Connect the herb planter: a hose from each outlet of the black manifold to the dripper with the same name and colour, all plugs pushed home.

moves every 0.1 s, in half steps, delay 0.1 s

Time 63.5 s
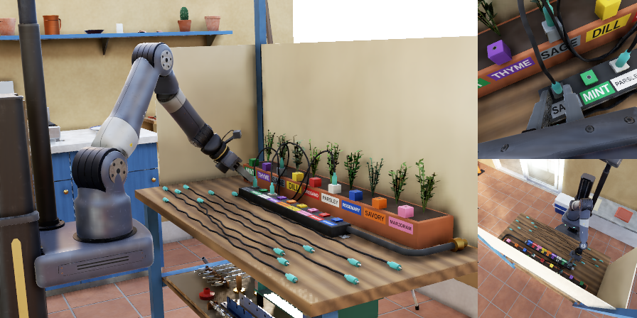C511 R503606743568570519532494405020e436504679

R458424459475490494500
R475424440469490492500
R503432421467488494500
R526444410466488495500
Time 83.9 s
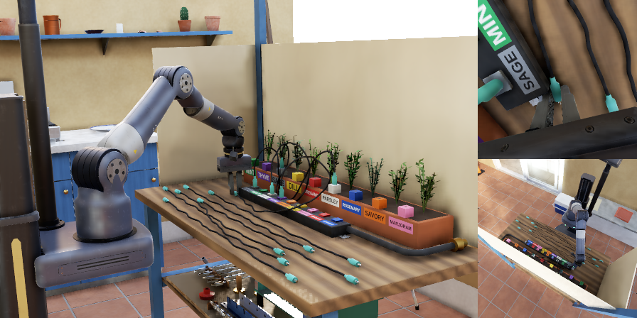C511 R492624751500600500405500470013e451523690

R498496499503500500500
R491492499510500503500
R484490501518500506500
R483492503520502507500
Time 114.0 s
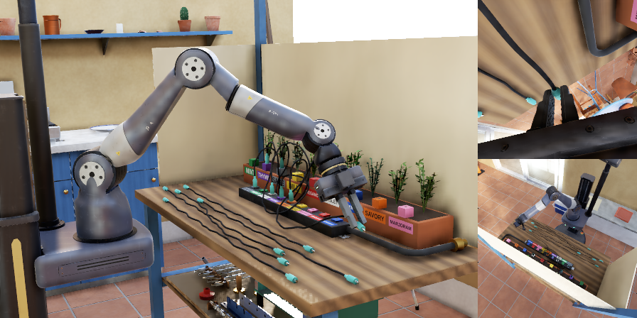C511 R567601586533586460594475525012e473509618

R506454529530522492500
R508456533529522491500
R510460534527522493500
R510462537529522494500
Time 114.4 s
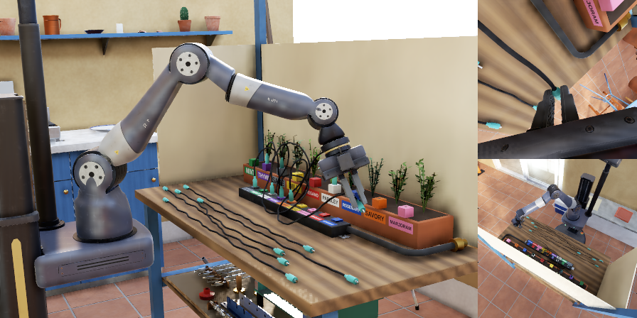C511 R569591593532591474594467502012e471507618

R511462540530522492500
R512464541529522491500
R511468543529522491500
R512472545530522492500
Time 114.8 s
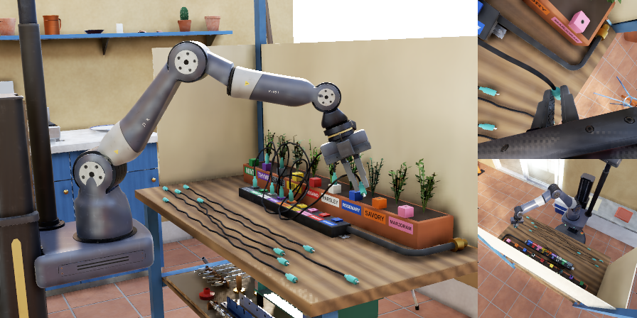C511 R572584602535593489591464478012e470506618

R514472545530522492500
R513476547529522491500
R512478548529522491500
R514480549530520492500
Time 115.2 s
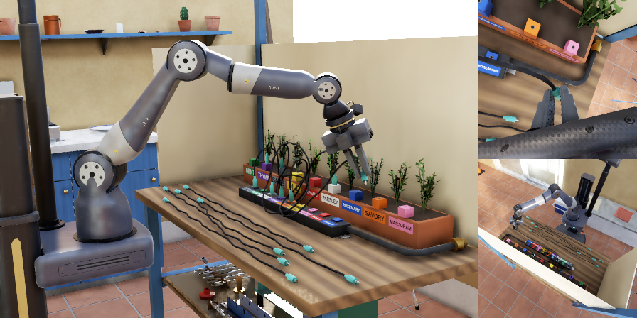C511 R575578612540592504583466455012e469505619

R516484549530520492500
R515492551529522491500
R515498551529522491500
R518506550530522492500
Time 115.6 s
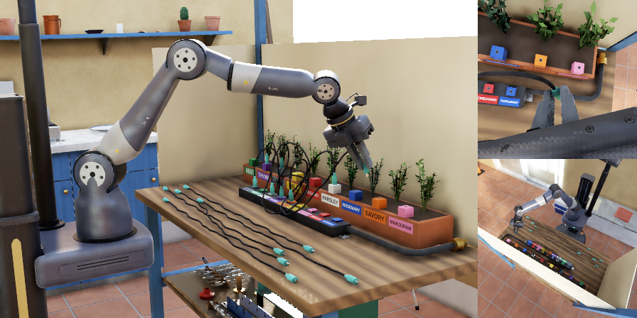C511 R579577624547587517572474436012e469505621

R522518545530522492500
R522528538529522491500
R522534531529522491500
R521536525527520493500
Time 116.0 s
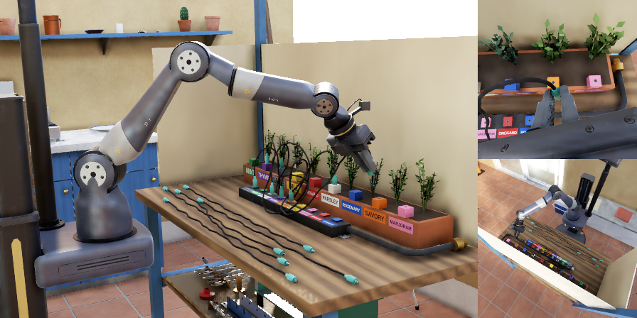C511 R584582632555579527558486420012e472507622

R522536521527520493500
R519532514522516494500
R516526509516512495500
R510520507511508495500
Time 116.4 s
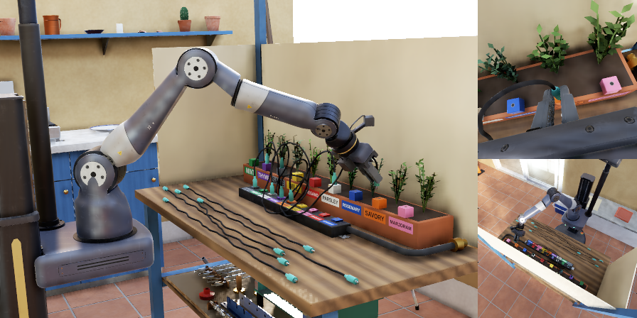C511 R588590636562572532547499412012e476511622

R505514506
R502508504
hold
R498498499
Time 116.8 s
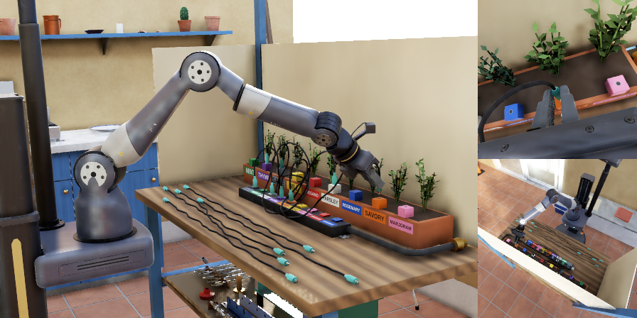C511 R590592637563570532546500411012e477513622

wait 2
R500506500500498497500
R503514502498496496500
R502516501
R500514500
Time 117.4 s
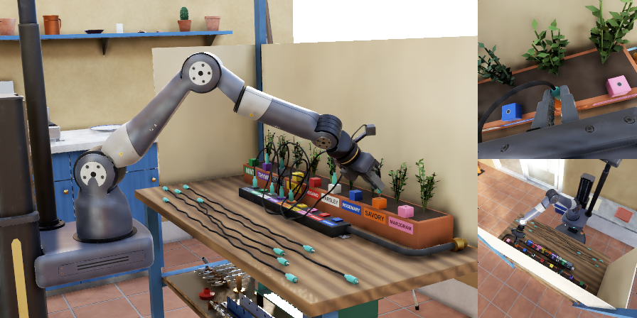C511 R590595637564570533547498412012e478514622

R498518499
R498526499498500503500
R498538499495500506500
R497550498496500509500
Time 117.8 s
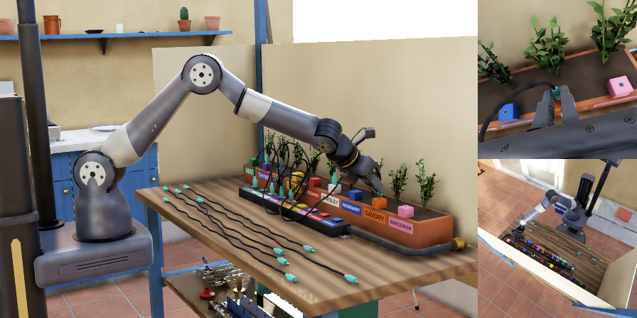C511 R590595637565569533547497412012e479514622

R497560498496500512500
R496568499495500514500
R496562499
R496554499
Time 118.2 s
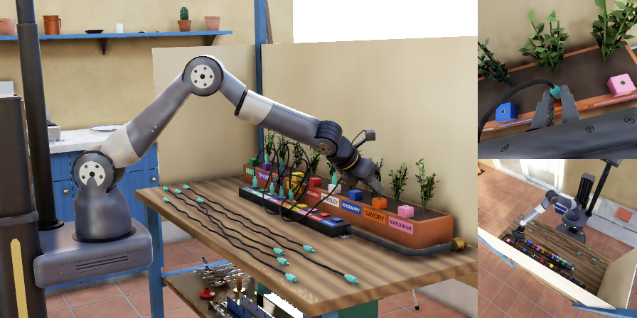C511 R590597637564569532547497412013e479516622

R497538500496500509500
R497520500498500506500
R498512499499500504500
R498504499500500503500
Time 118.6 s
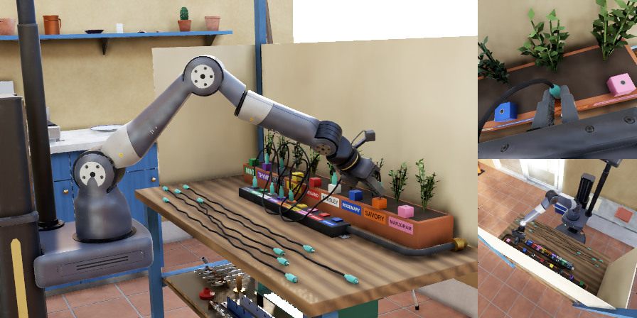C511 R590597637564569532547497412012e479515622

R498502499
R498502499500500500500
hold
hold
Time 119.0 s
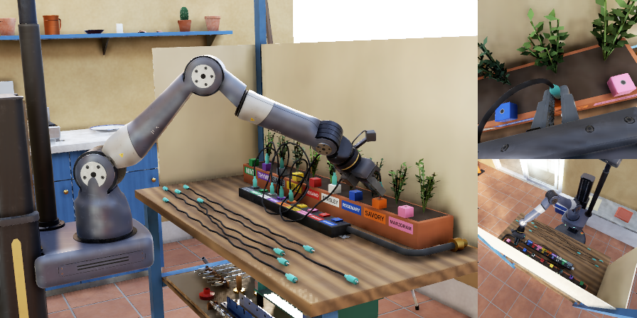C511 R590597637564569533547498412012e479515622

R498498499
R498492499500500500500
R498484499
R498478499
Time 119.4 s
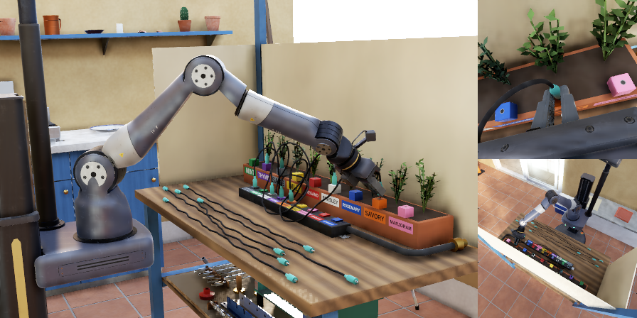C511 R590597637564570533547498412012e478514622

R497484500
hold
hold
hold
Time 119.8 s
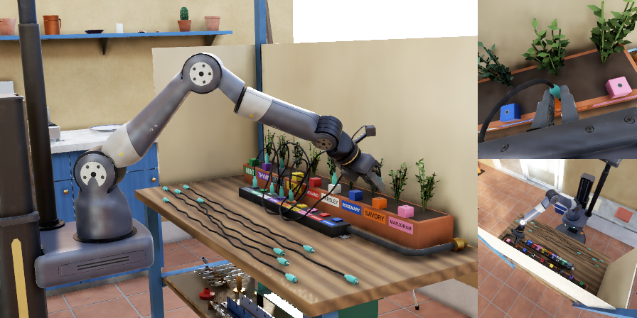C511 R590594637564570533547498412012e478514622

R496506499502502501500
R494514498503504502500
R494516498
R497514498502500501500
R498516499
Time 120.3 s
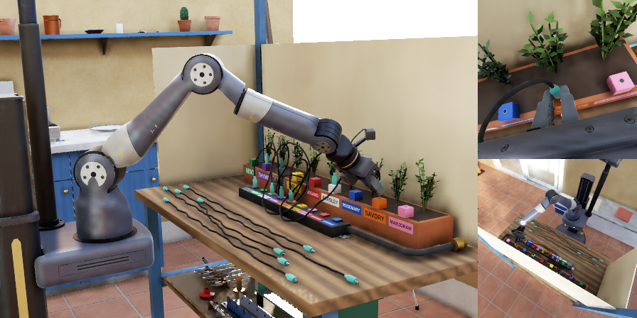C511 R590597637564570533546499411012e479515622

R497516500499500502500
R496516499498500503500
R497518500
R497516500
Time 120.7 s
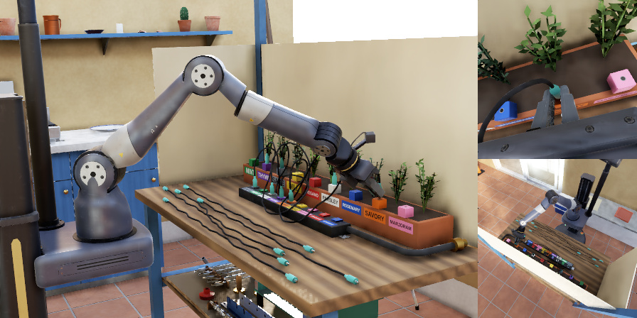C511 R590598637564570533546499411012e479515622

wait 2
R497516500
hold
R497508500
R497502500499500502510
R497500500500500500508
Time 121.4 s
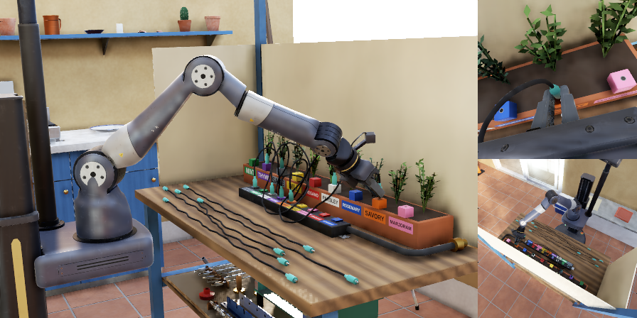C511 R590599637564570532546499411016e479515622

hold
hold
R498492499
R503468502
R508444506
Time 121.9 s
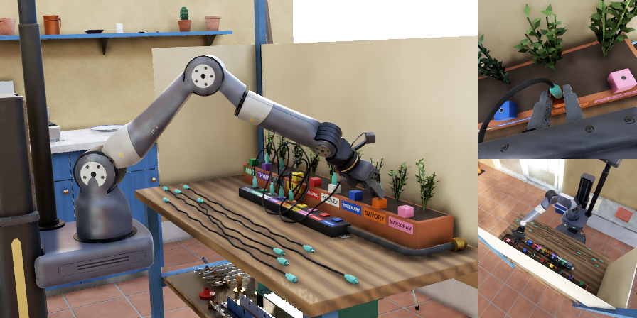C511 R590597637564570532546500411020e478514622

R505456504
hold
R498498499
hold
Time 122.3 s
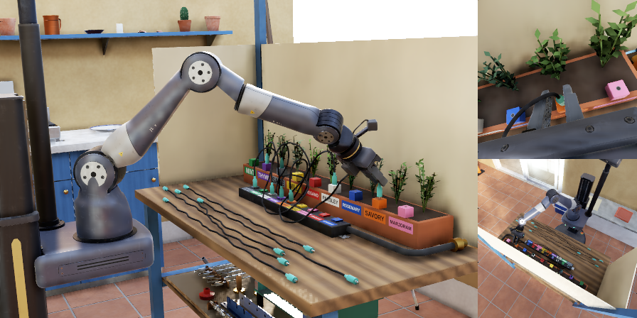C511 R591591638564570533546500411020e477513622

hold
R494496498
R492496497500500500480
R494496498
hold
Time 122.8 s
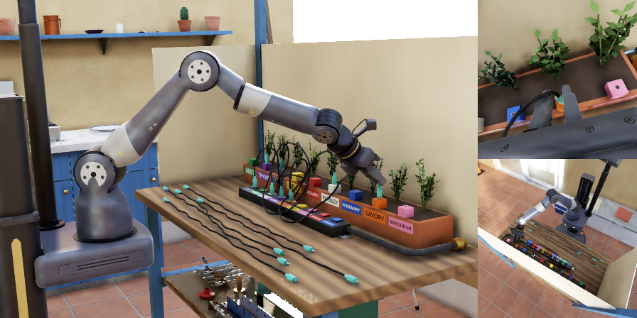C511 R590590637564570532546500411009e476512622

R498498499
hold
hold
hold
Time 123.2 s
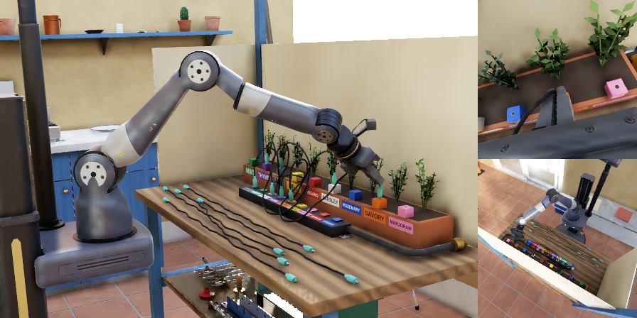C511 R590590637564570533546500411003e476512622

R503498502
R508500506
hold
R502504501
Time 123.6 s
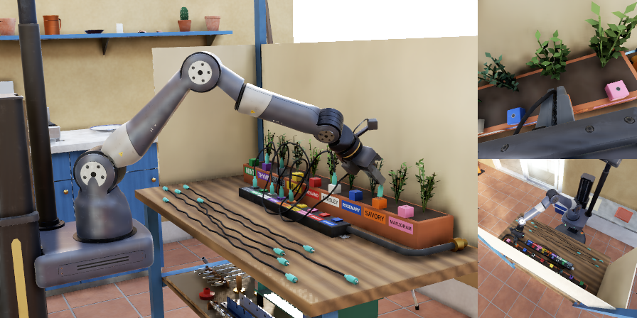C511 R591590638563570532546500411003e477513623

R498512499499500502500
R497524498499500504500
R494534498498500506500
R494548498496500509500
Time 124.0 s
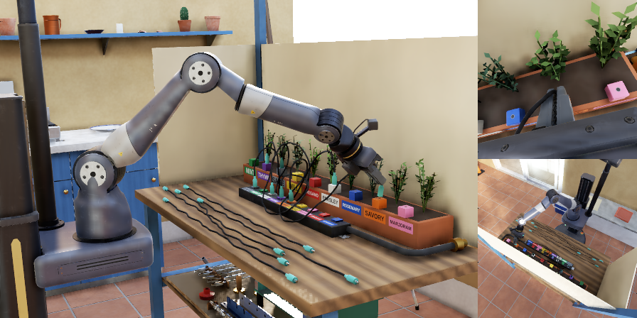C511 R591591637564570532546499411003e478513622

R494560501496500512500
R493570503
R493572503
R493568503
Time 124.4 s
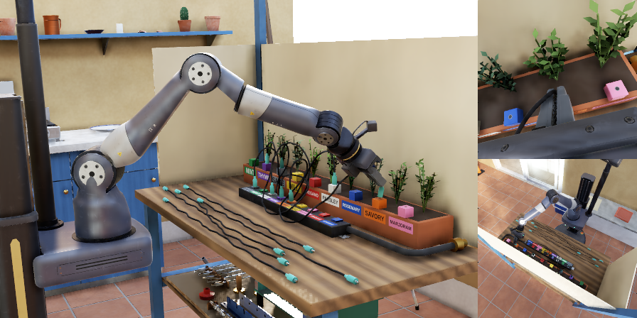C511 R591591637565569531545498411003e478514623

R495550504497498515500
R495532504499498512500
R495516504500498507500
R496506502500498503500
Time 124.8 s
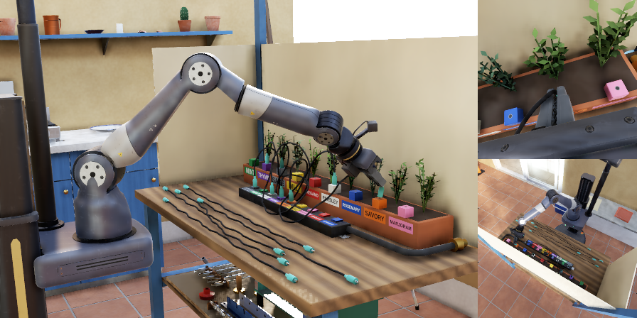C511 R591591637564570532545499411003e478513622

R498504503
hold
hold
R497502500500500500500
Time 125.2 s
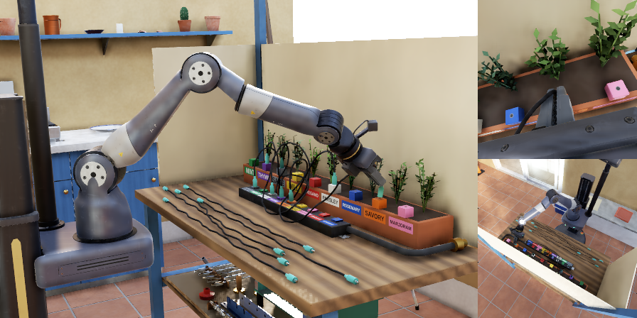C511 R591591637564570532546499411003e477513622

R498498499500500500517
hold
hold
hold
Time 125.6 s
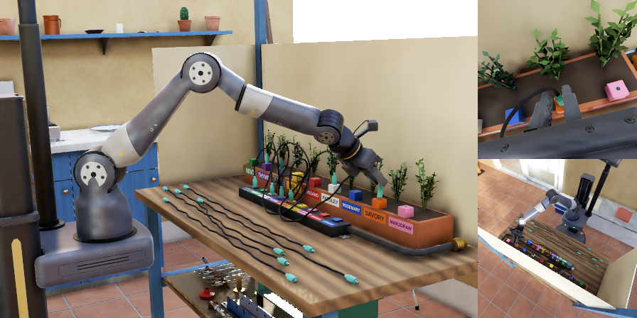C511 R591591637563570532546499411020e477513622

hold
R497498500
R496496502
hold
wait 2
